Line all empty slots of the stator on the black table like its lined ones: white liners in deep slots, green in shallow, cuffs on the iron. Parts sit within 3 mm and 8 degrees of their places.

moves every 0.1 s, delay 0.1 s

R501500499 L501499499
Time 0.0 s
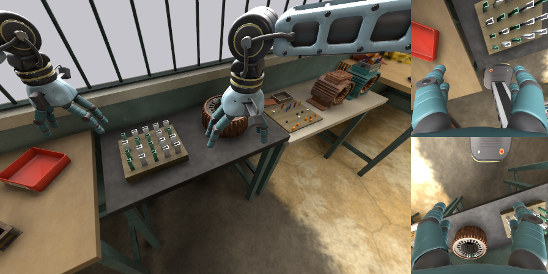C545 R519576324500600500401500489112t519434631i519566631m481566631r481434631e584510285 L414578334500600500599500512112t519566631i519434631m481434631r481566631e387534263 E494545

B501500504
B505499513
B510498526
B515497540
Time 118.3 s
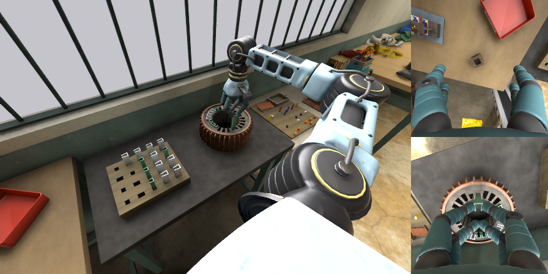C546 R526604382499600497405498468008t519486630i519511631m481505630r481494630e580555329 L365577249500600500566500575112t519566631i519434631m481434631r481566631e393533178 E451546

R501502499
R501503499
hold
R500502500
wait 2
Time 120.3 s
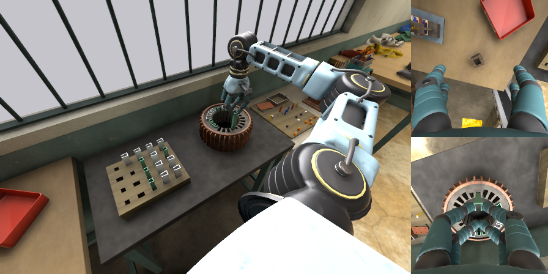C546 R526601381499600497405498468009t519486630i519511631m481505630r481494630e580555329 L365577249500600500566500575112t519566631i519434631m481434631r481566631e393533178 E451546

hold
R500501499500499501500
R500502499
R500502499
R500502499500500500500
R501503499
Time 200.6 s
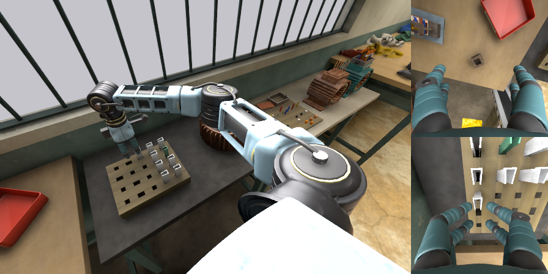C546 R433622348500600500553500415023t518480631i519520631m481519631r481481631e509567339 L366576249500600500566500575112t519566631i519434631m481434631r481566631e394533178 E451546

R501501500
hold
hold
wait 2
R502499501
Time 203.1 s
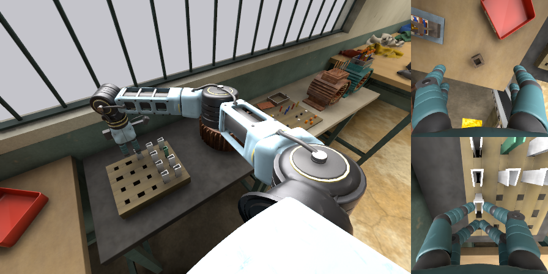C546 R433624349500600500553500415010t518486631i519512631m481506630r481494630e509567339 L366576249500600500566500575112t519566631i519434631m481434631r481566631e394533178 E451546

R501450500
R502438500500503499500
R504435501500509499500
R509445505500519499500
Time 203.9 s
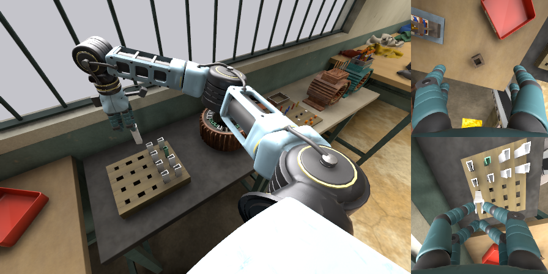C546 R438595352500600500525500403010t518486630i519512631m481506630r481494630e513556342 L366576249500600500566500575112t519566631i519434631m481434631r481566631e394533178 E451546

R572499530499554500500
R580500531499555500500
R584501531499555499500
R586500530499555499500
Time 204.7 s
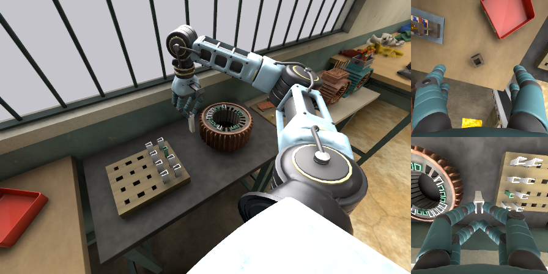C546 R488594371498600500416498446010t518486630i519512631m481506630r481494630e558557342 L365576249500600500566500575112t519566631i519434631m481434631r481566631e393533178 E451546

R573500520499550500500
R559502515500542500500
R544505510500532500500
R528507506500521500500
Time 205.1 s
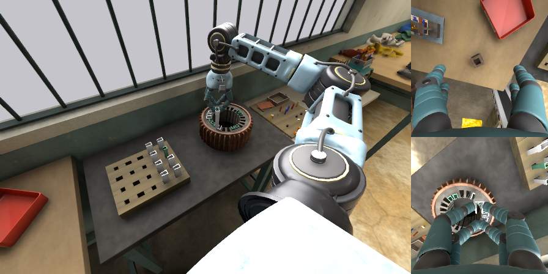C546 R512595379497600500400497501010t518486630i519512631m481505630r481494630e574553333 L365576249500600500566500575112t519566631i519434631m481434631r481566631e393533178 E451546

R515508502
R506506500500505499500t500508497i500484493
hold
hold
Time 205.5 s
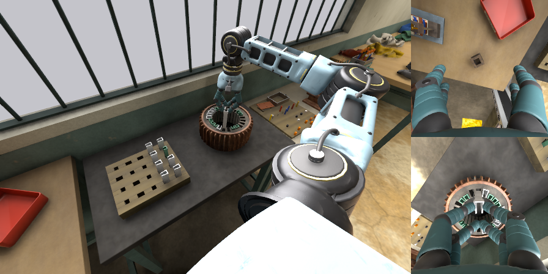C546 R520598381497600500402497520010t518486630i519512631m481506630r481494630e578552330 L365576249500600500566500575112t519566631i519434631m481434631r481566631e393533178 E451546

hold
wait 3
R499500498
hold
hold
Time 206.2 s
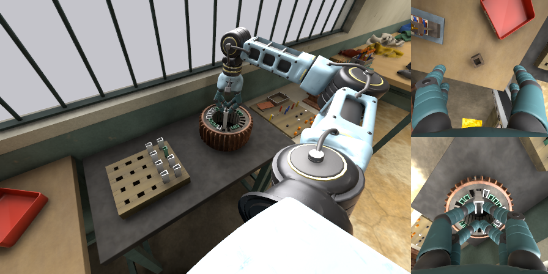C546 R520598381498600500402498520010t518486630i519512631m481506630r481494630e578552330 L365576249500600500566500575112t519566631i519434631m481434631r481566631e393533178 E451546

hold
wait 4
R500501498500500501500
R500504498501501501500
R501506498
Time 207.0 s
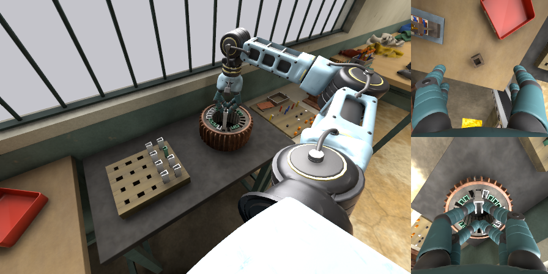C546 R519598380497600500402497520010t518486630i519512631m481506630r481494630e578552330 L365576249500600500566500575112t519566631i519434631m481434631r481566631e393533178 E451546

R501506498
R501505499
R500505499
R500505499
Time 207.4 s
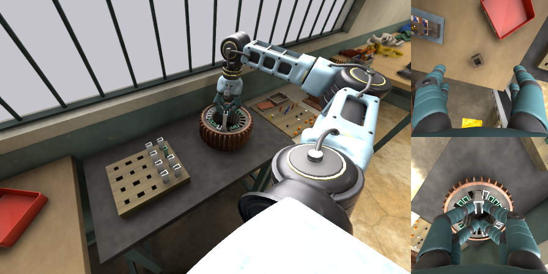C546 R519601380497600501402497521010t518486630i519512631m481506630r481494630e579552330 L365576249500600500566500575112t519566631i519434631m481434631r481566631e393533178 E451546

R500505499
hold
R501502499
hold
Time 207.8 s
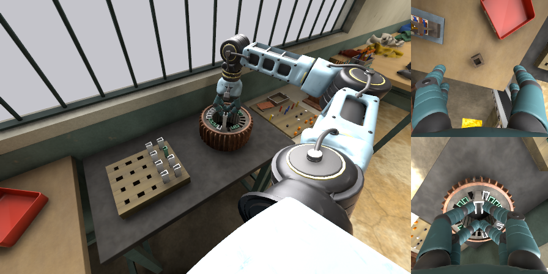C546 R519602380497600501402497521010t518486630i519512631m481506630r481494630e579552330 L365576249500600500566500575112t519566631i519434631m481434631r481566631e393533179 E451546

hold
R500504499
R500509499
R501518499
R501525499
R501531500
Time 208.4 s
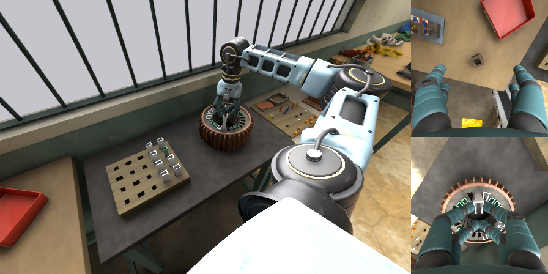C546 R519604380497600501402497521010t518486630i519512631m481506630r481494630e579552330 L365576249500600500566500575112t519566631i519434631m481434631r481566631e393533179 E451546

R501533500500500500500
R501528500
R501521499
R501512499
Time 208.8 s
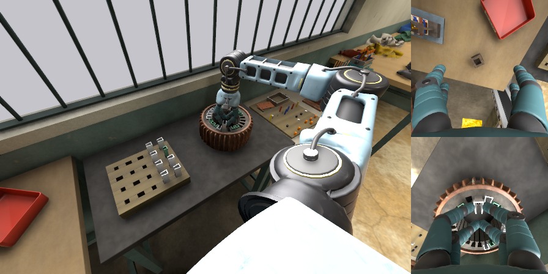C546 R519613380497600500402497521009t518486630i519512631m481506630r481494630e579553330 L365576249500600500566500575112t519566631i519434631m481434631r481566631e393533179 E451546

hold
hold
hold
Rt500506499i500488495m500491496r500509496
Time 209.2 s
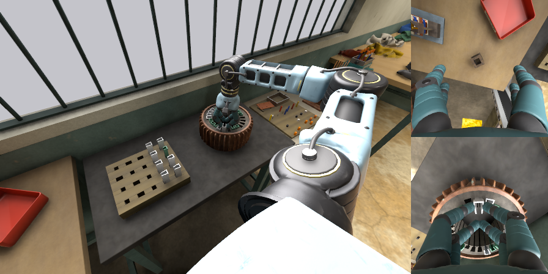C546 R519616380497600501402497521010t518486630i519512631m481506630r481494630e579553330 L365576249500600500566500575112t519566631i519434631m481434631r481566631e393533179 E451546

Rt500502500i500496499m500497499r500503499
Rt500499500i500501500m500501500r500499500
Rt500497499i500503500m500503500r500497500
Rt500495500i500505500m500505500r500495500
Rt500493500i500506500m500511500r500489500
Rt500497500m500510500
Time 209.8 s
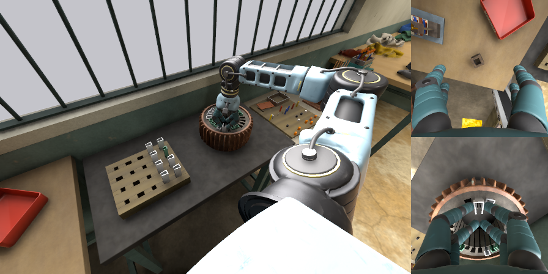C546 R520617380497600501402497521016t518482630i519515631m481509630r481491630e579553330 L365576249500600500566500575112t519566631i519434631m481434631r481566631e393533178 E451546

Rt500501500m500508500r500492500
R500498499t500502500
R501489499
R502481498500500499500
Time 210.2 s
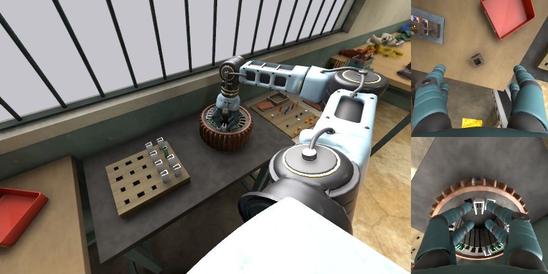C546 R520617380497600501402497521023t518480631i519520631m481519631r481481631e579553330 L365576249500600500566500575112t519566631i519434631m481434631r481566631e393533178 E451546

R505480495499500496500
R508486491498499492500
R510494490498499491500
R509500491498499491500
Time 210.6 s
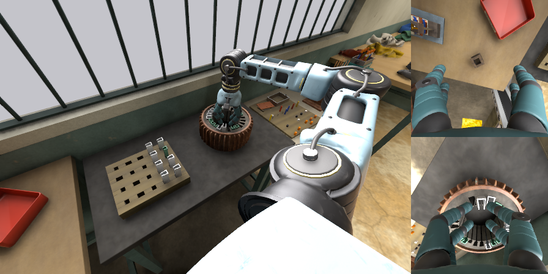C546 R521611379501600500402501521023t518481631i519520631m481519631r481481631e579553329 L365576249500600500566500575112t519566631i519434631m481434631r481566631e393533178 E451546

R507508494
R504515496
R502518498
R501518498
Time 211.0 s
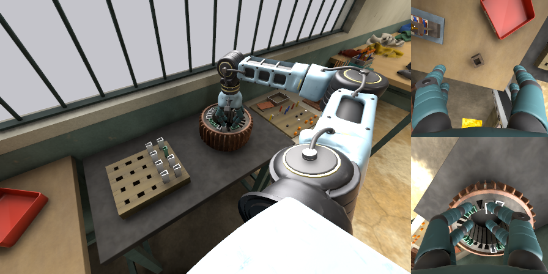C546 R524613377508600498402508520022t518481631i519519631m481519631r481481631e579553330 L365576249500600500566500575112t519566631i519434631m481434631r481566631e393533178 E451546

R501514499r500500501
hold
Ri500502502
hold
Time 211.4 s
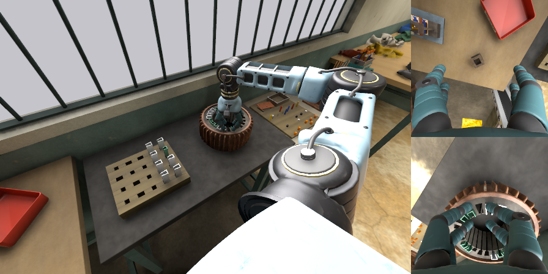C546 R524617377508600498402508520021t518481631i519518630m481519631r481480631e579553330 L365576249500600500566500575112t519566631i519434631m481434631r481566631e393533179 E451546

Ri500503502
hold
R502497499
R501486499500499499500i500504502
R498478497500495500500
R492476494499488500500i500501500
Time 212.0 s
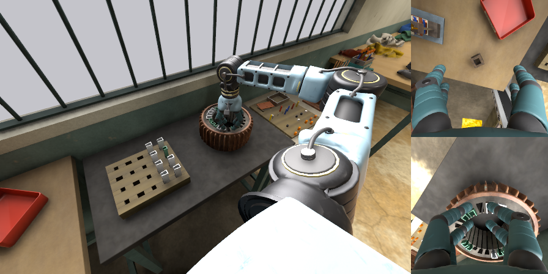C546 R524615377508600498402509520024t518481631i519521632m481519631r481480631e579553330 L365576249500600500566500575112t519566631i519434631m481434631r481566631e393533178 E451546

R483482488499477501500i500499499
R472490481498465502500
R462496473497456502500
R453499464496450502500
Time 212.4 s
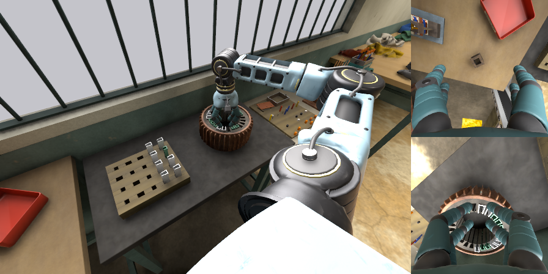C546 R517609373507600499401507491023t518481631i519520631m481519631r481480631e578553331 L365576249500600500566500575112t519566631i519434631m481434631r481566631e393533178 E451546

R447500458497447502500
R443500454497446503500
R442500451497445503500
R442500449497445503500
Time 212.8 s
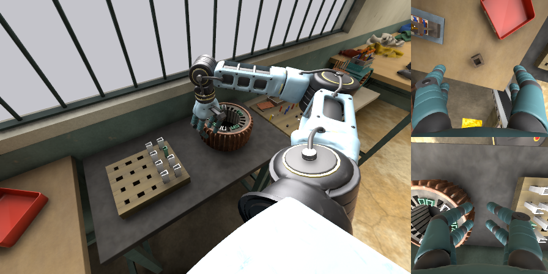C546 R500609359506600499424504436023t518481631i519520631m481519631r481480631e571557336 L365576249500600500566500575112t519566631i519434631m481434631r481566631e393533178 E451546

R443499448497445503500e457513518
R445499448498446503500
R448499448498446503500
R451499450499446503500
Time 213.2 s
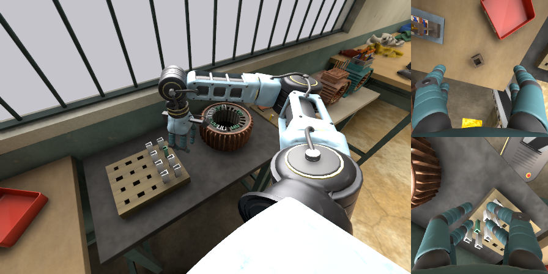C546 R480609342504600500477501403023t518481631i519520631m481519631r481480631e557561342 L365576249500600500566500575112t519566631i519434631m481434631r481566631e393533178 E451546

R457499454499448503500
R464500460499453503500
R474506469499462502500
R483514478499472502500
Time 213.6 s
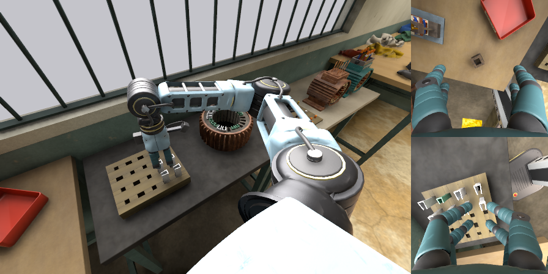C546 R466609327501600500535500406023t518481631i519520631m481519631r481480631e541565344 L365576249500600500566500575112t519566631i519434631m481434631r481566631e394533178 E451546

R491524487500483501500
R496533494
R499533498500497501500
R501528499
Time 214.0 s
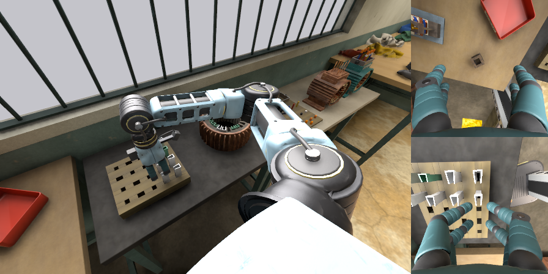C546 R462618323501600500553500415023t518481631i519520631m481519631r481480631e535568344 L365576249500600500566500575112t519566631i519434631m481434631r481566631e394533178 E451546

R501518500
hold
hold
hold
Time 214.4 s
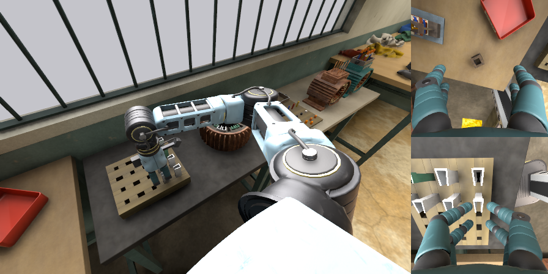C546 R462624323500600500554500416023t518481631i519520631m481519631r481480631e536571343 L365576249500600500566500575112t519566631i519434631m481434631r481566631e394533178 E451546

hold
hold
hold
R501500500
R502500500
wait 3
Rt500504501i500495500m500496501r500506500
hold
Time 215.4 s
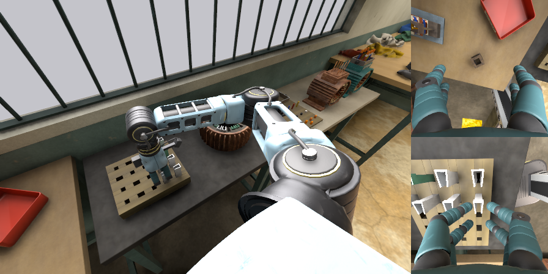C546 R463624323500600500554500416023t518481631i519520631m481519631r481480631e537571343 L365576249500600500566500575112t519566631i519434631m481434631r481566631e394533178 E451546

Rt500504500i500495500m500496500r500506499
Rt500506500i500495500m500494500r500506500
Rt500506500i500495500m500494500r500506500
Rt500500499i500499500m500495500r500505500
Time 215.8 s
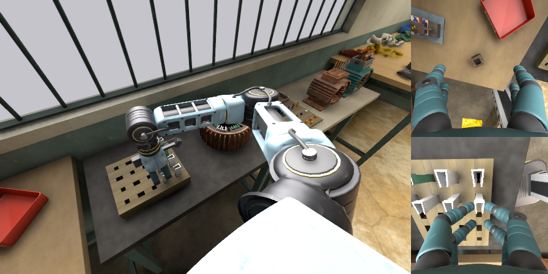C546 R463624323500600500554500416013t518485631i519515631m481515631r481487631e537571343 L365576249500600500566500575112t519566631i519434631m481434631r481566631e394533178 E451546

Rm500494500r500506500
Rt500499499m500494500r500505500
Rm500494500r500504500
Rt500503500i500493498m500496498r500504498
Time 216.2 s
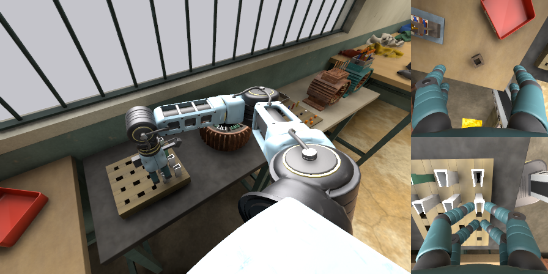C546 R463624323500600500554500416014t518485631i519515632m481508631r481493631e537571343 L365576249500600500566500575112t519566631i519434631m481434631r481566631e394533178 E451546

Rt500507498i500488496m500491495r500510495
Rt500509496i500486494m500489493r500512493
R501498500
R501490500t500509497i500486495m500488494r500512494
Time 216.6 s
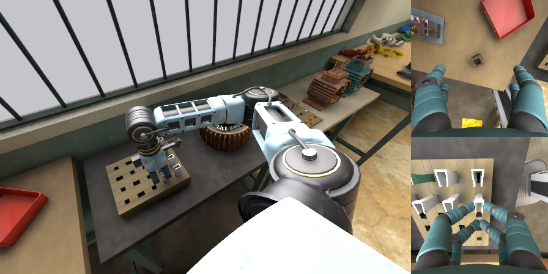C546 R463624323500600500554500416010t518486631i519513631m481506631r481495631e537571343 L365576249500600500566500575112t519566631i519434631m481434631r481566631e394533178 E451546

R500478500i500486494r500512494
R500459499t500509497
R500443499500502500500m500487494r500513494
R502435502500507500500t500510496i500485493r500513493
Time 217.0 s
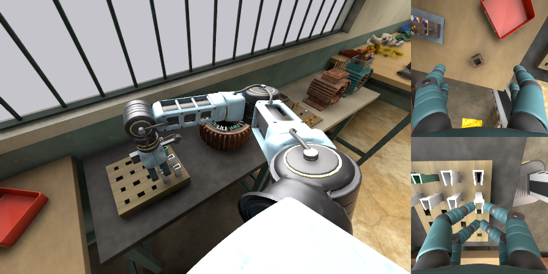C546 R462618323500600500554500416010t518487631i519513631m481506630r481495630e536569344 L365576249500600500566500575112t519566631i519434631m481434631r481566631e394533178 E451546

R505437506500515500500e497472504
R513453515500527499500e508472503
R522470525500538499500e522478501
R535486538499547499500
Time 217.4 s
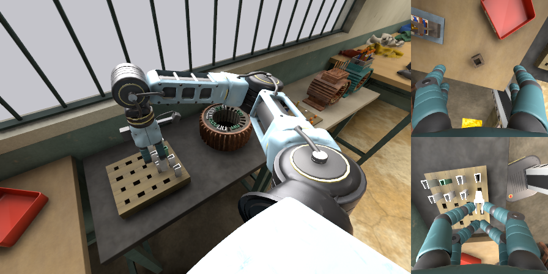C546 R464598325500600500541500409010t518487631i519513631m481506630r481495630e536561345 L365576249500600500566500575112t519566631i519434631m481434631r481566631e394533178 E451546

R546495548499552500500
R557499555499554500500
R562500559500554500500
R566500561500554500500
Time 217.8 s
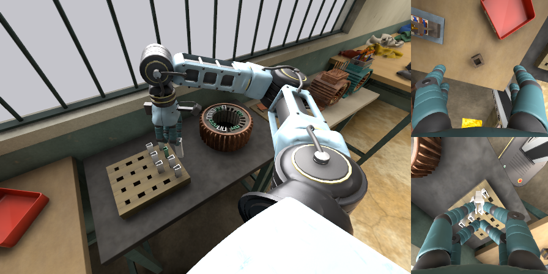C546 R477595340500600499485499401010t518487631i519513631m481506630r481495630e552558343 L365577249500600500566500575112t519566631i519434631m481434631r481566631e394533178 E451546

R568499560500554499500
R569499560500554500500
R569499558500554500500
R565500553500552500500
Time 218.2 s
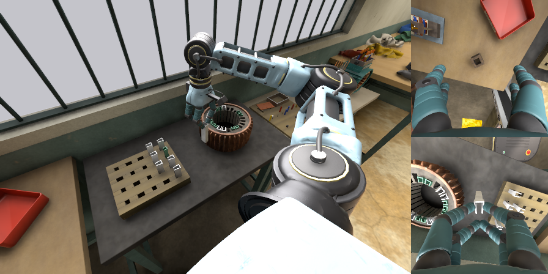C546 R499595360499600498429498429010t518487631i519513631m481506630r481495630e570555336 L365577249500600500566500575112t519566631i519434631m481434631r481566631e393533178 E451546

R558500546500549500500e520497485
R546503534501540499500
R533506524501530499500
R519508513501517499500
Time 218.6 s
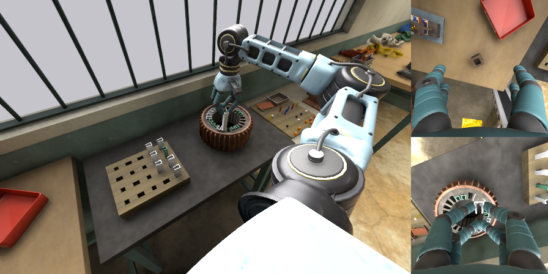C546 R518595377497600499402497479010t518487631i519513631m481506630r481495630e579552330 L365576249500600500566500575112t519566631i519434631m481434631r481566631e393533178 E451546

R509508506501508500500
hold
hold
hold
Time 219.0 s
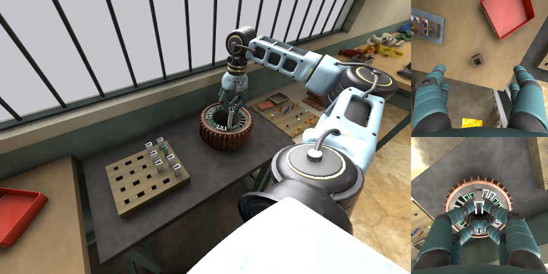C546 R523597380497600500400497494010t518487631i519513631m481506630r481495630e580551328 L365576249500600500566500575112t519566631i519434631m481434631r481566631e393533178 E451546

R500500499
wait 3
R500499498
hold
R500499497
R500499498
hold
hold
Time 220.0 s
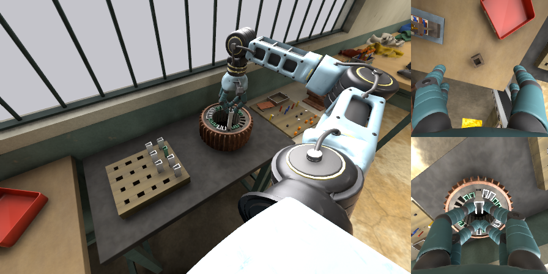C546 R523598380497600500400497494010t518487631i519513631m481506630r481495630e581551328 L365576249500600500566500575112t519566631i519434631m481434631r481566631e393533178 E451546

R500502498e500495500 Le499496500
R500505497500501500500
R501506497
R501506498
R501505499
